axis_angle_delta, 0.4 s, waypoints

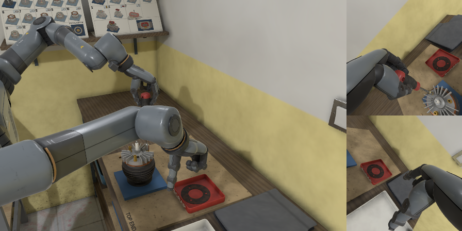R 517 -340 283, 0 1 -100, 94 35 0, 71, tips 17 -13 122, 29 105 124, 6 43 74, -13 40 66. L 548 17 351, -1 2 -100, -97 24 1, 25, tips 17 -27 123, 26 -69 125, 6 -68 124, -13 -40 59. Base. Camera 222 -862 738, 40 81 -43, 89 -45 -2

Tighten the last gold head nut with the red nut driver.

right position: 0.0 0.0 0.0; rotation: -1.00 -0.02 -0.02 0.1; thumb: 0.0 0.0 0.0; index: 0.0 0.0 0.0; middle: 0.0 0.0 0.0; ring: 0.0 0.0 0.0
left position: 0.1 0.0 -0.1; rotation: -0.02 0.01 -1.00 47.6; gripper: 1.0; thumb: 0.1 -1.3 -0.3; index: -0.1 0.7 -0.1; middle: 0.0 0.6 -0.2; ring: 0.0 -0.1 -0.2
base: 0.0 0.0 0.0
